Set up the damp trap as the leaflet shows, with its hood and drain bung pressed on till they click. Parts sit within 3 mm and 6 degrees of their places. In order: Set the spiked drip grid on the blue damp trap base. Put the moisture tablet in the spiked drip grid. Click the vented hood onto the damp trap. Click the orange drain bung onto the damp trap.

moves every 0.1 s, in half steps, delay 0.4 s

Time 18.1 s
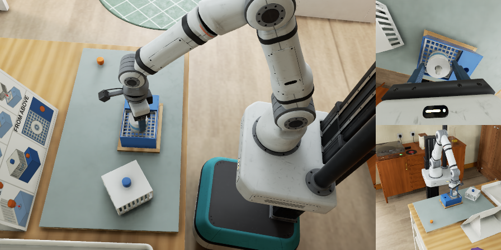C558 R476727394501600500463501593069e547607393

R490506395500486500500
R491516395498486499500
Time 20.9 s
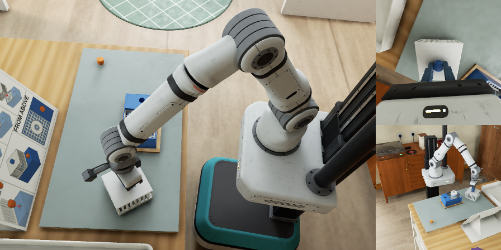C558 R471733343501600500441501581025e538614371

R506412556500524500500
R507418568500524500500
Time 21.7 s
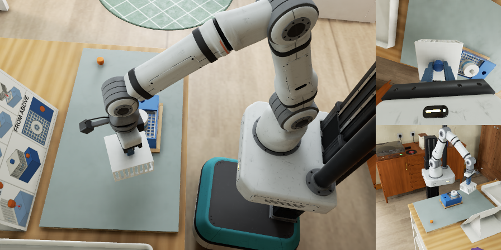C558 R473705360501600499460501592025e552605381

R509500596502522501500
R508530584502522501500
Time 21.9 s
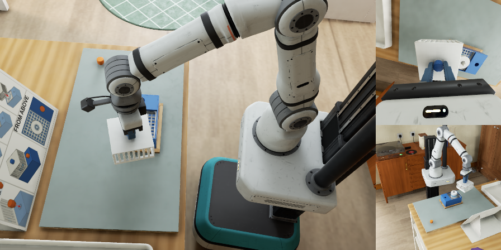C558 R474699369500600500467501594025e557603385

R505556554501518498500
R501566525501512498500
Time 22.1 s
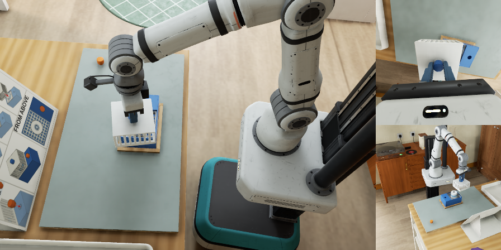C558 R475694379501600499476501597025e560601388

R499556506502506501500
R500536500
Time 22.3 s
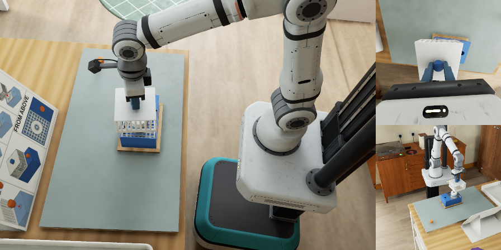C558 R476695389500600499484501599025e562601391

R501516498
hold
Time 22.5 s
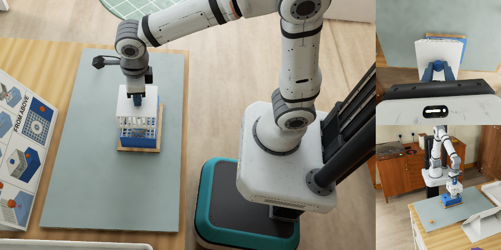C558 R476702394501600499490501599025e561601393

hold
hold
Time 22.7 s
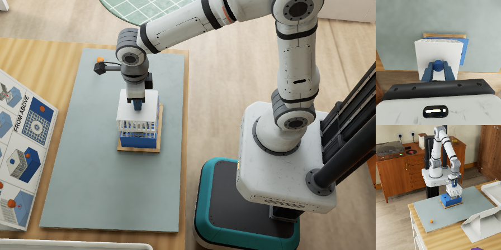C558 R476707394501600500491500600025e558602393

R499514502495500502500
R501526503493500505500
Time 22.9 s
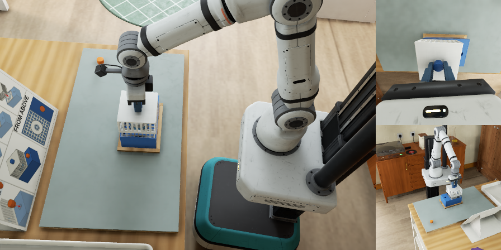C558 R476708394501600500491500600025e557602393

R501524503493500505500
R503512499
R505506503
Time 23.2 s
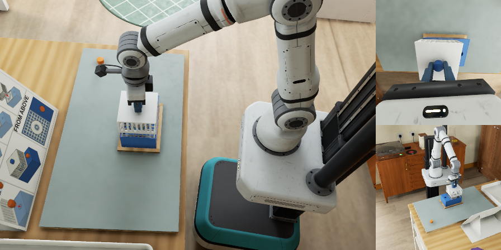C558 R476708394501600500491500600025e557602393

R505504507
R503504504504500497500
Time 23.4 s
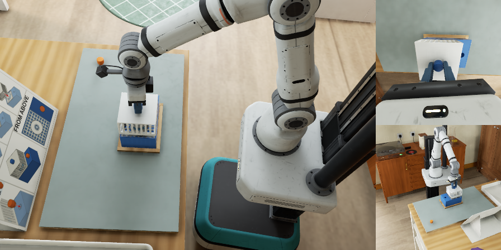C558 R476711394500600498491502600025e556603393

R498506499508500493500
R497508496
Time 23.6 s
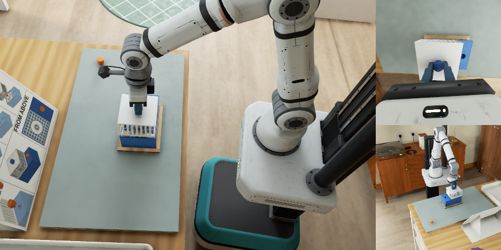C558 R477713394498600496491504600025e556603394

R498510499
R501514498
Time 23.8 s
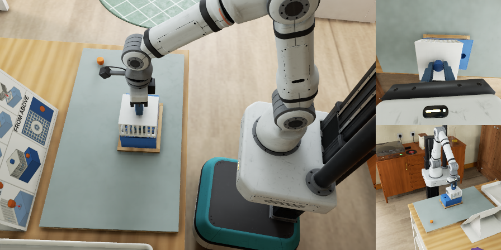C558 R477713395498600496491504600025e556603394

R501518498
R500520500
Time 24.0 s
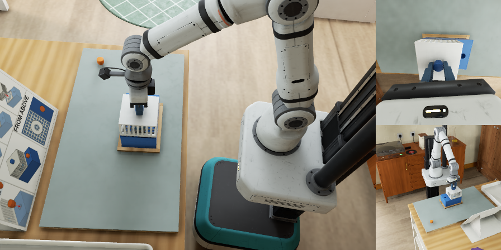C558 R477714395500600498491502600025e555603393

R500518500
R500506500
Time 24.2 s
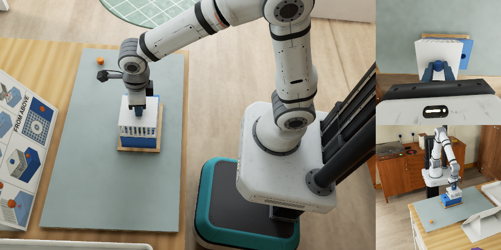C558 R477715395501600499491501600025e554604393

R500496500
R500494500
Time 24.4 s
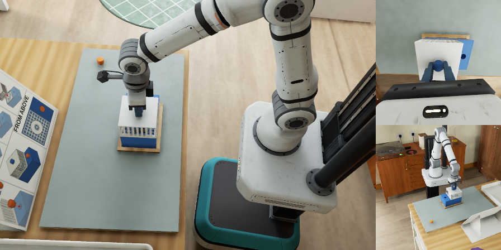C558 R476715395500600500491500600025e553604393

hold
hold
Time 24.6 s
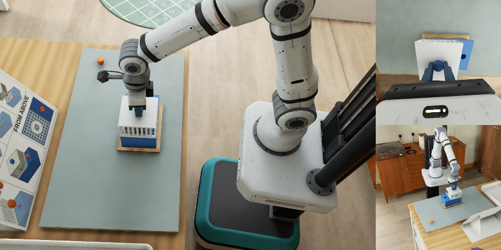C558 R476715395500600499491501600025e553604393

R500496500
R500500500500500500512
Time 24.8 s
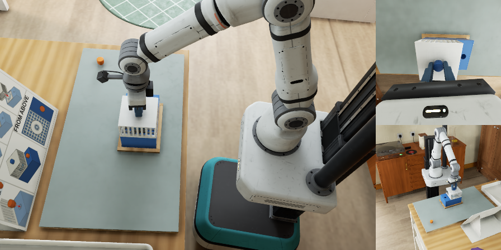C558 R476715395501600499491501600025e554604393

hold
hold
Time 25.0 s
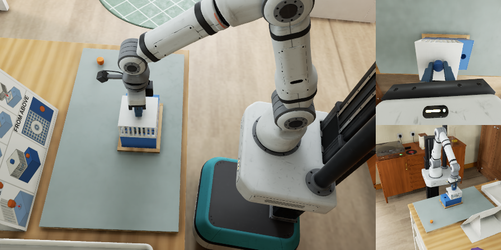C558 R476715395501600499491501600025e554604393

hold
hold
hold
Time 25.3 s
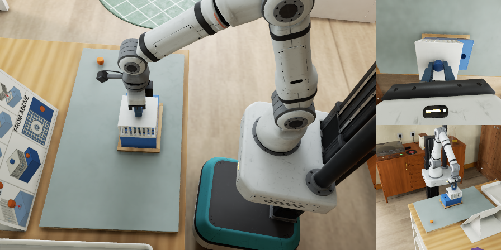C558 R476715395501600499491501600025e554604393

R501476503500500500511
R496456509500498500500
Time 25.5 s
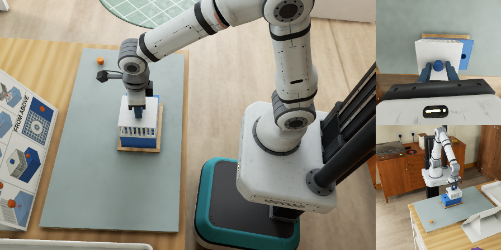C558 R476715395501600499491501600037e554604393

R478456540500494500500
R457474574500490500500
R443496597501488498500
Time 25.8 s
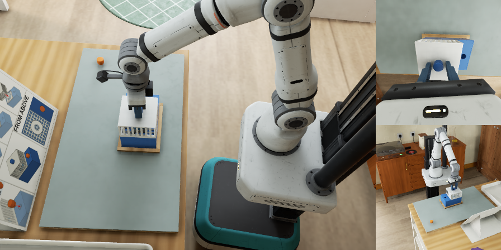C558 R476715395501600499491501600037e554604393

R444512600503488499500
R443524597502488501500
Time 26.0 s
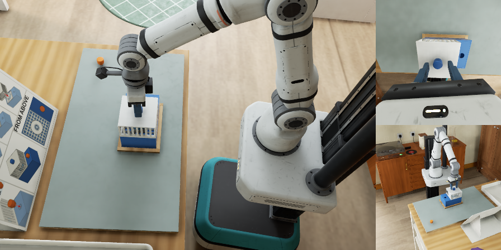C558 R476711395501600499491501600048e556603393

R443530597502488501500
R443536597500488500500
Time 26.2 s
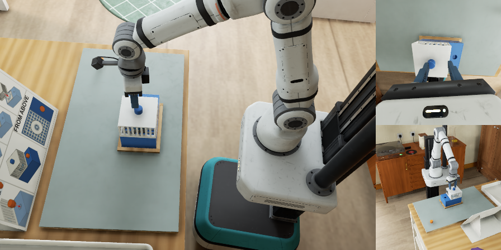C558 R472707403501600499487501599048e553604396

R444538595502488501500
R447540594502488501500
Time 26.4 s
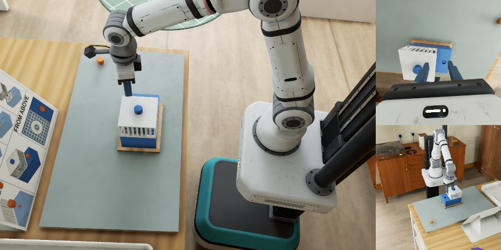C558 R466708413501600499483501599048e548607399

R448542592502488501500
R446546591501486503500
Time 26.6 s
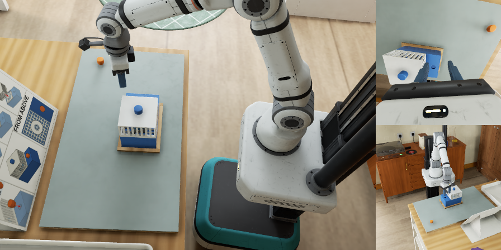C558 R460711423501600499478501598048e541610404

R446550591501486503500
R448552588502488501500
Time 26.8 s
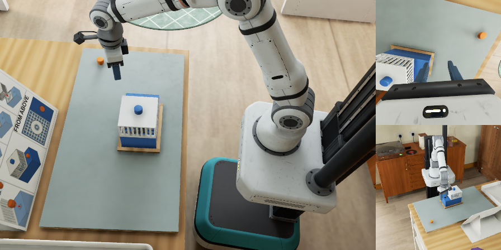C558 R455715433501600499474501597048e534615409

R449556584502488501500
R455558574502490501500
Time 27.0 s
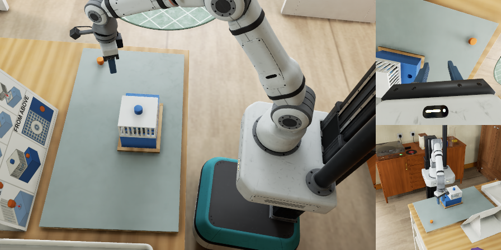C558 R449720443502600499470501595048e528621414

R465556561500492500500
R477544538502492501500
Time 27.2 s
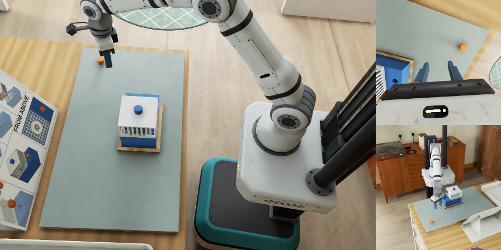C558 R444725453501600499465501594048e523628420

R488532521
R495516506501498503500
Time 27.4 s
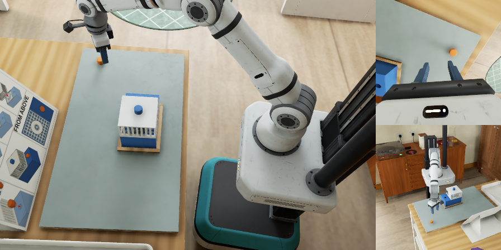C558 R439731462501600500461501592048e517637425

hold
hold
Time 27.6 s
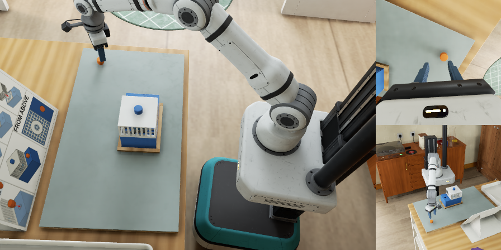C558 R435737468501600499458501591048e513645430

hold
hold
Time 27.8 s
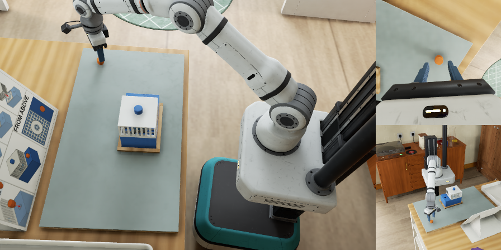C558 R434740471501600500456500590048e511649431

R500520500
R501538498500500500460
